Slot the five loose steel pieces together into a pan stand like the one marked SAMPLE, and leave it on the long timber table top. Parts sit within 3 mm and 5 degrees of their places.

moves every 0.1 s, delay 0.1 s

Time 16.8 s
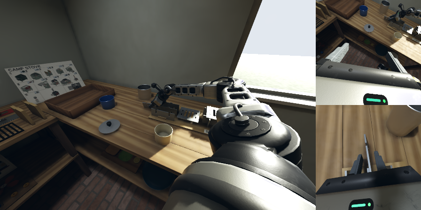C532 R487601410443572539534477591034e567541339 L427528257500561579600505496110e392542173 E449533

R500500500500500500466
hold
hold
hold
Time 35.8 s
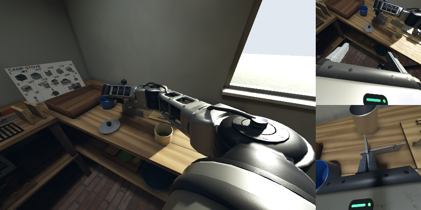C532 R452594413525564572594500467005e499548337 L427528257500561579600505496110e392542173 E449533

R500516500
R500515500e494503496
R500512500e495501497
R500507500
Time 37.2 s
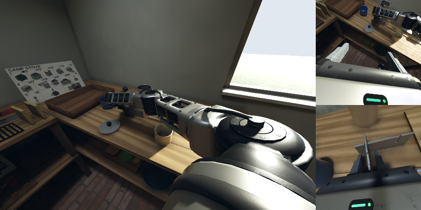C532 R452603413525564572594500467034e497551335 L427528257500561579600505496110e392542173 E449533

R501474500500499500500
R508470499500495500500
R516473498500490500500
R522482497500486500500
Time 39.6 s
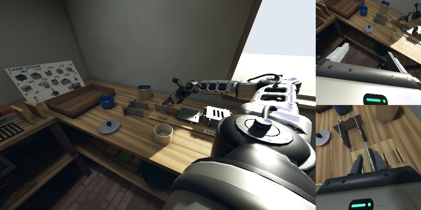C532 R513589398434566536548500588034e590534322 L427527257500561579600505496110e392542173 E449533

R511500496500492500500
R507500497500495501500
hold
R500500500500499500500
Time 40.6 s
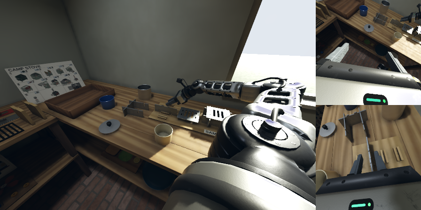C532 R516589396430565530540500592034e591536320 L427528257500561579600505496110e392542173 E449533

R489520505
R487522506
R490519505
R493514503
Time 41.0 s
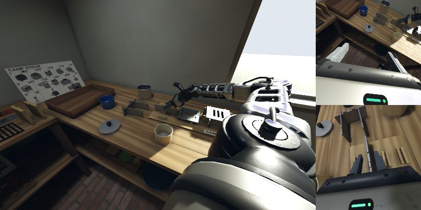C532 R512598399430565530539500592034e586536326 L427528257500561579600505496110e392542173 E449533

R496509502
R498504501
hold
hold
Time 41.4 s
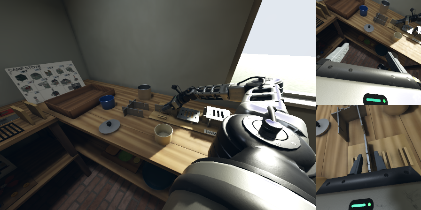C532 R510601399430565530540500592034e585537327 L427528257500561579600505496110e392542173 E449533

R500500500500500499466
hold
R500500500500500500500
R500500500
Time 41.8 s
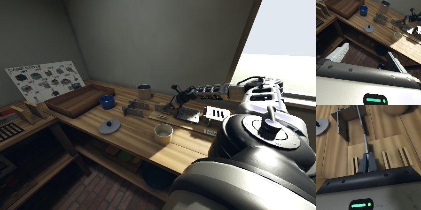C532 R510601399431566530540500592005e585536327 L427528257500561579600505496110e392542173 E449533

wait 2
R499488500500501500500
R498477500500503500500
R492476502500509500500
R486483504500515500500
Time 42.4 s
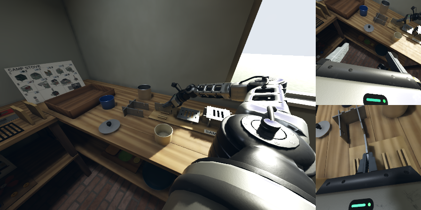C532 R510595399432566533543500590005e586535325 L427528257500561579600505496110e392542173 E449533

R483489504500517501500
R484492503500516501500
R485494503500516500500
R485494503500517500500
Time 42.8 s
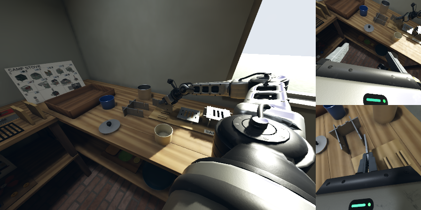C532 R503591401442566548564500577005e584534328 L427528257500561579600505496110e392542173 E449533

R485494504500518501500
R484494504500518501500
R484493504500519501500
R484493504501519500500
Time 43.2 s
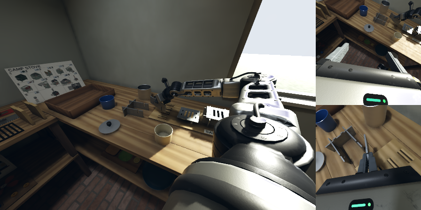C532 R496589402457566561582500557005e578535333 L427528257500561579600505496110e392542173 E449533

R484493503501519500500
R484494503500519501500
R485494503500518501500
R485494502500518500500
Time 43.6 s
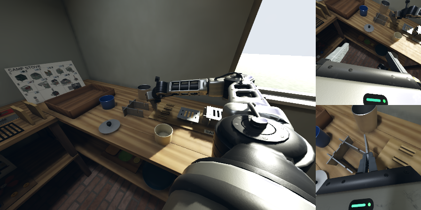C532 R488586404476566572595500531005e566537340 L427528257500561579600505497110e392542173 E449533

R485494501500519500500e465499515
R484494501500519500500e462499513
R484494501500518500500e461500511
R485496500500518500500e462503508
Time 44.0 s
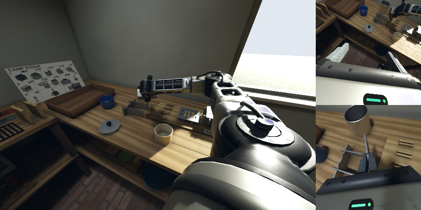C532 R482584405498566575600500503005e550538345 L427528257500561579600505497110e392542173 E449533

R485494501500518500500e461501506
R484494500500518500500
R486497500501516500500
R490505500500511500500
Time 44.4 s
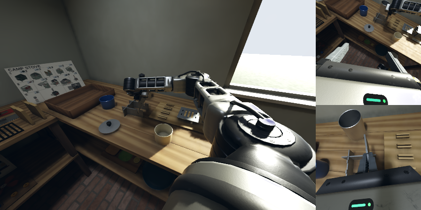C532 R475582405519566573597500475005e532538347 L427528257500561579600505497110e392542173 E449533

R495510500500506500500
R498509500
R500506499
hold
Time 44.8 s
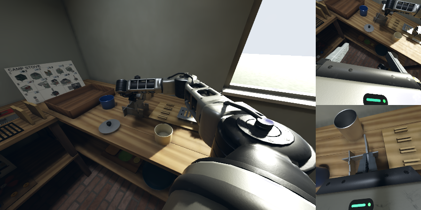C532 R473586405525566571594500467005e528540347 L427528257500561579600505496110e392542173 E449533

R500499500
hold
hold
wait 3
R500506500
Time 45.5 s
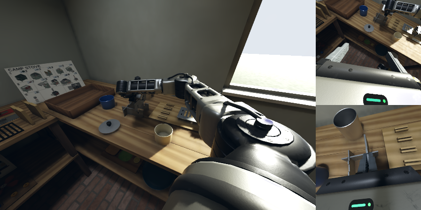C532 R473586405525566571594500467005e528540347 L427528257500561579600505496110e392542173 E449533

R500513500
R500517499
R500517499
R500516500
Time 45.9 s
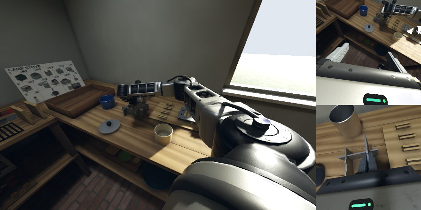C532 R473593405525566571594500467005e527543346 L427528257500561579600505496110e392542173 E449533

R500516500
R500516499
R500515499
R500512500
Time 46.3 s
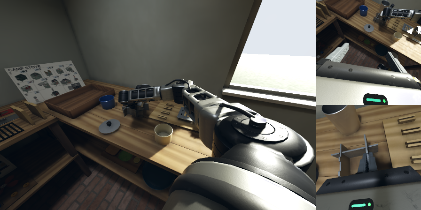C532 R473600405525566571594500467005e526546346 L427528257500561579600505496110e392542173 E449533

R500509500
hold
hold
hold
R500502500499500500529
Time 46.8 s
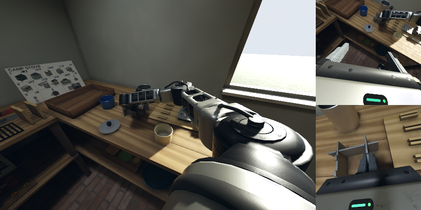C532 R473602405525565571594500467005e526547346 L427528257500561579600505496110e392542173 E449533

hold
hold
hold
hold
hold
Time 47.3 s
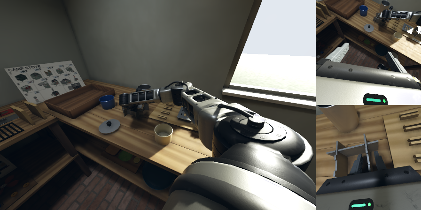C532 R473603405525566571594500467034e525547346 L427528257500561579600505496110e392542173 E449533

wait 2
R500489500
R501476500
R506465499
R515462497
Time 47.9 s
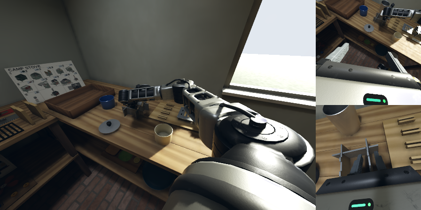C532 R474594405524566571595500467034e528543347 L427528257500561579600505496110e392542173 E449533

R530475494
R543492492499501500500
R549502492499502500500
R550505491499502500500
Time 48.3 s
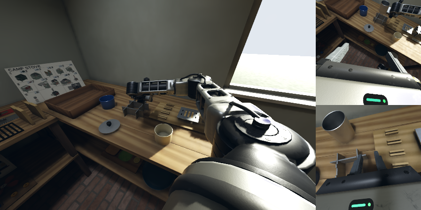C532 R491587402525567570594500466034e546540346 L427528257500561579600505496110e392542173 E449533

R550506490499502500500
R550505491498502501500
R549506491
R549506490499502500500
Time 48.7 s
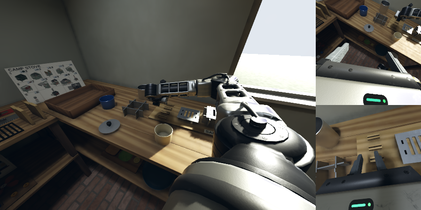C532 R513590398526568568593501464034e566538340 L427528257500561579600505496110e392542173 E449533

R549506490499502500500
R549505491498501500500
R550505491498501500500
R549506491499502500500e534491471
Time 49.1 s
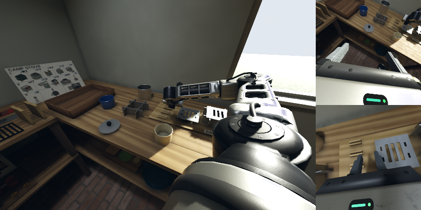C532 R535592394527570567593500462034e583533329 L427528257500561579600505496110e392542173 E449533

R547507491499502500500e530493470
R541508492499501501500e523494473
R527512495
R511515498
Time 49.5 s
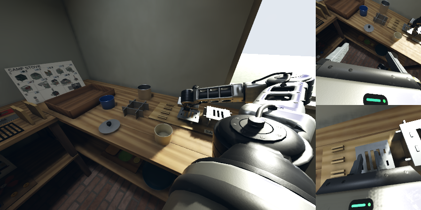C532 R552596391527570565592500461034e593531318 L427527257500561579600505496110e392542173 E449533

R503513500
R501509500
R500504500
R499501500
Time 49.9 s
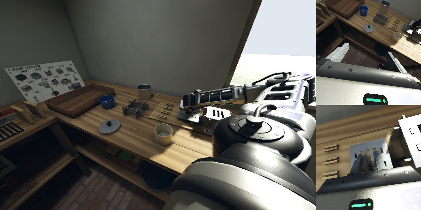C532 R553600390528570565592500461034e592531319 L427527257500561579600505496110e392542173 E449533

hold
hold
R500500500
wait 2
R500505500
R499509500
R499510500
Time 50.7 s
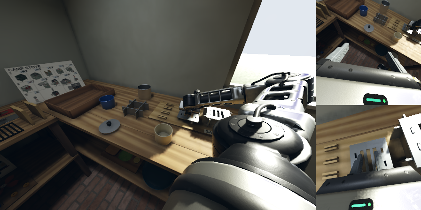C532 R553602390528570565592500461034e592531320 L427527257500561579600505496110e392542173 E449533

R500508500
hold
R500501500
hold
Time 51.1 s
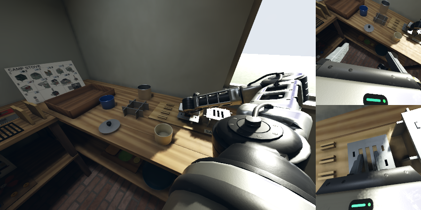C532 R553604390528570565592500461034e591531321 L427527257500561579600505496110e392542173 E449533

hold
R500500500500500500466
hold
hold
hold
